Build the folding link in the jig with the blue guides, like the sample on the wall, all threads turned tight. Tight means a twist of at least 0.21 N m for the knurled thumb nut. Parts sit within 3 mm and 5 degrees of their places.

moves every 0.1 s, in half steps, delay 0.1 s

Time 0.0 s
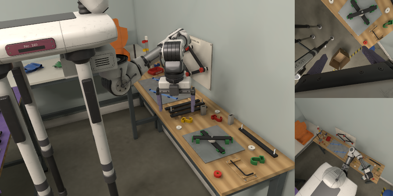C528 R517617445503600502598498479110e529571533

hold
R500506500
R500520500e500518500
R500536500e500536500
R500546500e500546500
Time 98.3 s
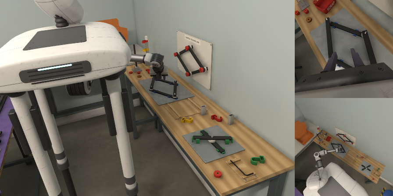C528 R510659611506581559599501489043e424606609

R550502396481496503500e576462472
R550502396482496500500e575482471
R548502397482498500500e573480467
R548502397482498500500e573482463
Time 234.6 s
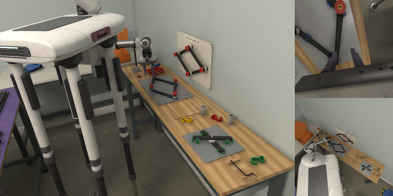C528 R488660653500600499408500461043e397602652

R491500611500408500500
R491500611500408500500
R491500611500408500500e515504505
R492500609500408500500
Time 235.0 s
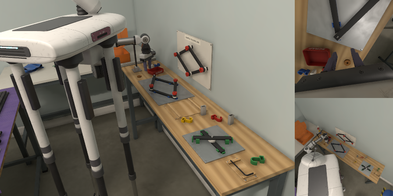C528 R486660677500600499453499412043e398602652

R492502609500408500500
R492504609500410500500
R493514607500420500500
R494526606500432500500
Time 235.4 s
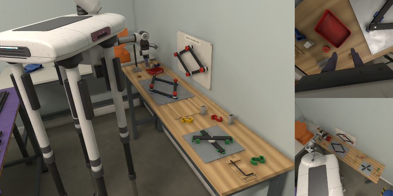C528 R483661700500600499519499402043e406602654

R493538592500452500500
R496542573503470499500
R499538553503484499500
R500528533502494501500
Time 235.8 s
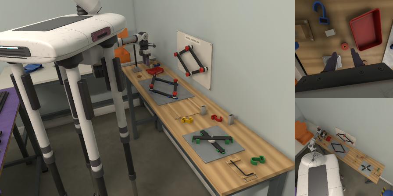C528 R482668718500600500549499413043e416607656

R501514516
hold
hold
hold
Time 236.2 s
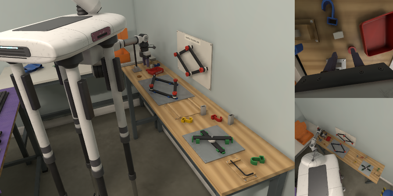C528 R482671721500600500550500414043e418608656

R502500496500516500500
R503500493500534500500
R504500487501554498500
R506500483503570499500
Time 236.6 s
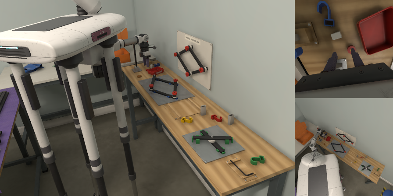C528 R482671720500600500535500406043e417608656

R504500482503578499500
R504500482502578501500
R503500484500568500500
R504500487500558500500
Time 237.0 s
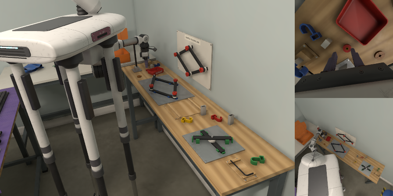C528 R483671717500600500480500402043e415608656

R504500491500544500500
R503500493500530500500
R502500496500516500500
hold
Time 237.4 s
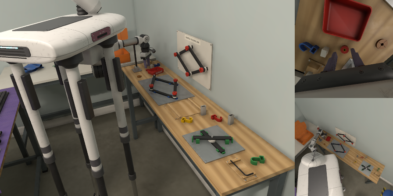C528 R484671715500600500453500412043e414608656

hold
hold
R500504500500506500500
R498508499500512500500
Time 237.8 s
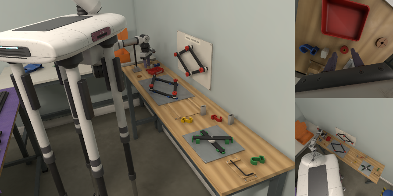C528 R484671715500600500451500413043e414608656

R498514499500520500500
R498518499502524501500
R500522500502524501500
R498522499500520500500
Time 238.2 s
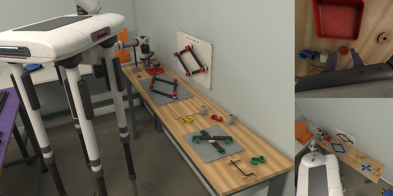C528 R484675714500600500437500422043e414610656

R498522499
R500522500500504500500
R500514500
hold
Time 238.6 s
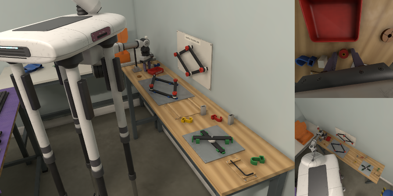C528 R484679714500600500433500426043e414612656

R500500500
hold
R500500500500500500460
R500500500500500500460
R500500500500500500460
hold
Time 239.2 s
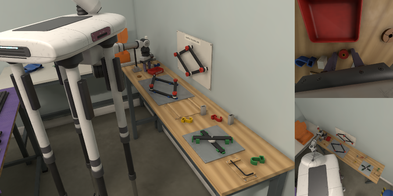C528 R484679714500600500433500426041e414612656

R500500500500500500460
hold
R500496500
R503478493500494500500
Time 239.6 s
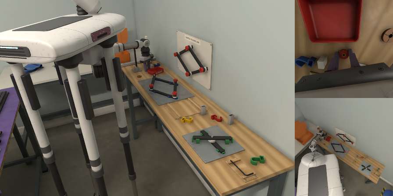C528 R484679714500600500433500426029e414612656

R506456483500486500500
R511442468500460500500
R515442454498434499500
R519458451498416499500
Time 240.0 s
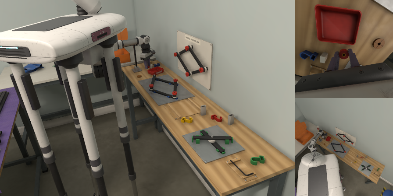C528 R486668708500600500457501410029e411606656

R518480453497406501500e490488497
R517496455496402500500e494498499
R516500457497402501500e492500498
R515500459497402501500e496496498
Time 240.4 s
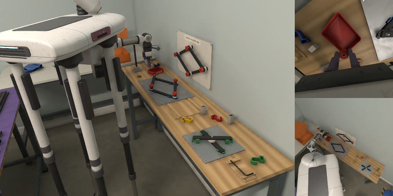C528 R489666698500600500525500403029e409604655

R516500457498404499500
R516500457498404499500
R517498459497402501500
R515500459497402501500
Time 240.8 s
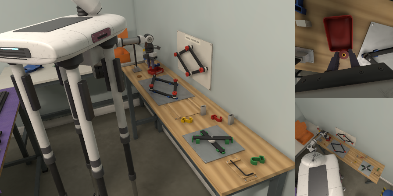C528 R493666689500600500582500443029e409602655

R516500457497402501500
R515500459497402501500e502496501
R515500459497402501500e502498501
R516500457498402499500e506492501
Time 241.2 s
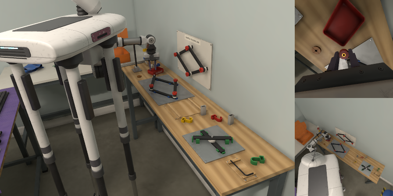C528 R496666681500600500599500512029e409601655

R516500457499402502500e504492500
R518500458499402502500e511490501
R518502458497404501500
R514500462497412501500
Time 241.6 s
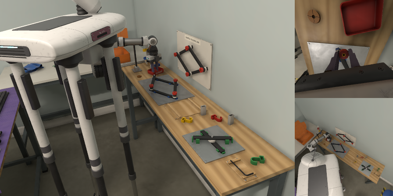C528 R500666671500600500567500574029e411598655

R511498468498422499500
R510500474500438500500
R507502481499458502500
R503500490497478501500
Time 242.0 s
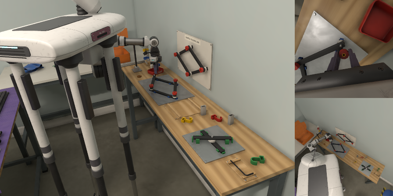C528 R502666666499600500527500596029e412596655

hold
hold
hold
R488506503503498499500
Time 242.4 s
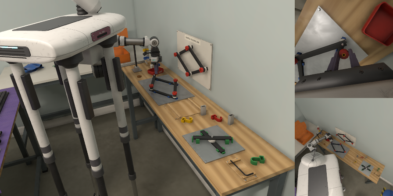C528 R502666665500600499524501597029e412596655

R477510507
R475512506
R482512505
R490512502
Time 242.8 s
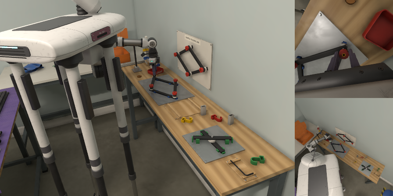C528 R498668666500600500523500597029e408597654

R496510503
R500510500
R500514500
hold
hold
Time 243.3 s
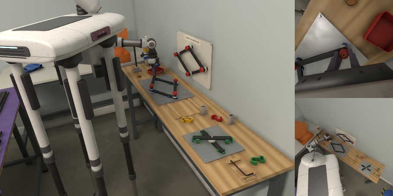C528 R497668666500600501523499597029e408597654

R497506501
R500498500
R505492498
R515486496
R520488494
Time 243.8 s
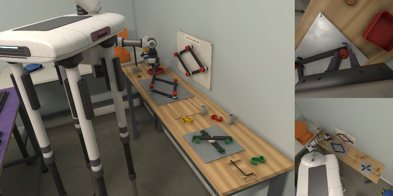C528 R499667666500600500523500597029e409596654

R522494495
R514496498
R504498500500498500500
hold
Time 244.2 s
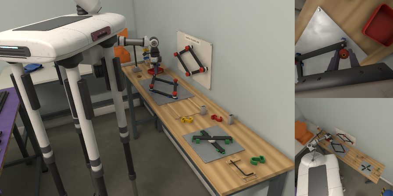C528 R502666665500600500523500597029e412596655

hold
R488504503
R476508504
R476510504
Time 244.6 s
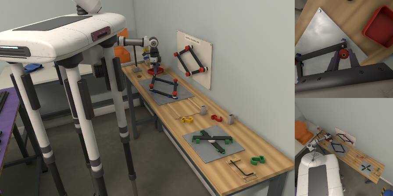C528 R499667666500600500522500597029e409596654

R485512504
R492512503
R497510501
R500508500
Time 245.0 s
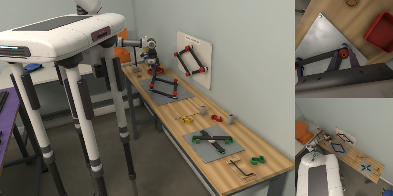C528 R497669666500600500523500597029e408597654

R502508501
hold
R500504500
hold
hold
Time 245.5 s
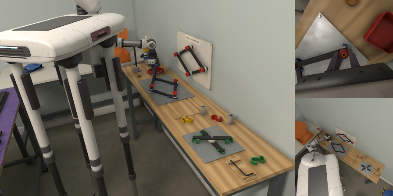C528 R497670666500600500523500597029e408597654

R500504500500550500500
R500504500500600500500e499516502
R500504500503620499500
R500504500503620499500
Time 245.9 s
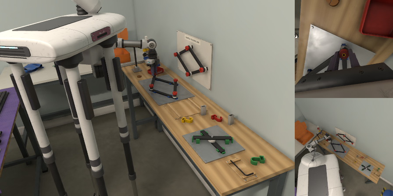C528 R497670666500600500571500570029e408599654

R500504500503622499500
R500504500501622498500
R500504500501622498500
R500504500502622496500
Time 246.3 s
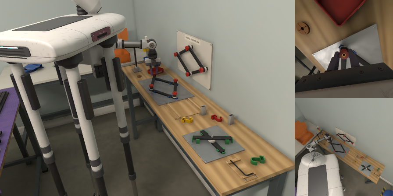C528 R497670666499600500599501489029e408601655

R500504500502622496500
R500504500501622498500
R500504500501622498500
R500504500501622498500
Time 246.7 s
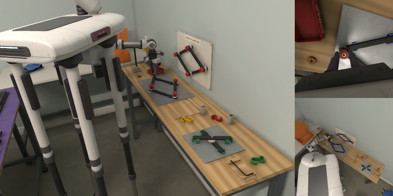C528 R497670666500600500555500416029e407602655

R500504500501622498500
R500504500501622498500
R500504500503622499500
R500504500503622499500
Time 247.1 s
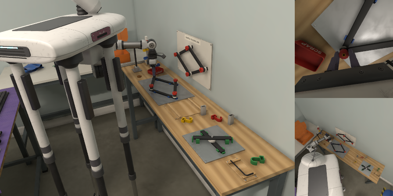C528 R497670666500600500470500405029e407604655

R500504500503622499500
R500504500503622499500
R500504500503622499500
R500502500501622498500
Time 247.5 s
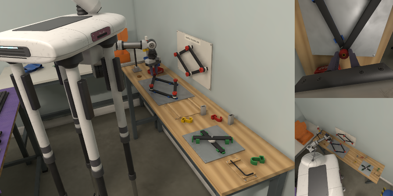C528 R497670666500600500407499463029e407604655

R500502500501622498500
R500502500503622499500
R500502500504622497500
R500502500501622498500
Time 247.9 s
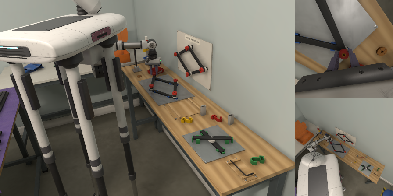C528 R497670666500600500413499549029e407605655

R500502500501620498500
R500502500501612498500
R500502500501572498500
hold
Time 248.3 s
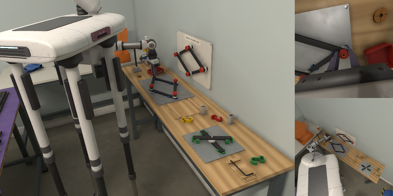C528 R497670666500600500469500595029e407606655

R500502500500504500500
hold
R500502500500500500510
R500502500500496500508
R500502500500486500500
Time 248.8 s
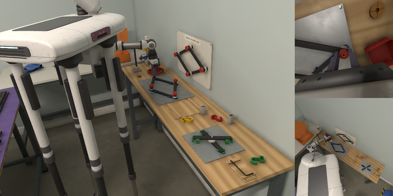C528 R497670666500600500471500596029e407606655

R500502500500448500500e500506500
R500502500498408499500
R500500500497388501500
R499498502497386501500
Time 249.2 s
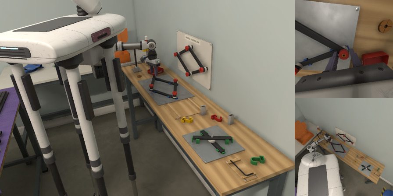C528 R497670666500600500424500565037e407606655

R500500500499386502500
R500500500500386500500e500500500
R501500498498386499500
R500500500498386499500
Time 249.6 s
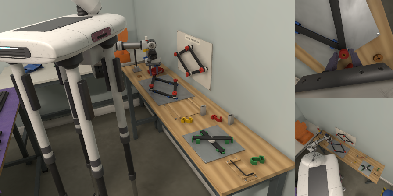C528 R497670666500600500401500487037e407605655

R500500500497386501500
R500500500497386501500
R500500500498386499500e500500500
R500498500500386500500
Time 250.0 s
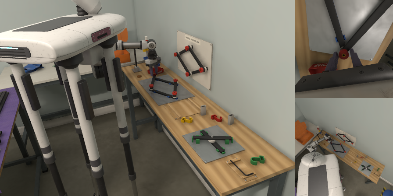C528 R497670666500600500444500417037e407604655

R500498500499386502500
R502500501497386501500
R502500501498386499500e500500500
R500500500498386499500
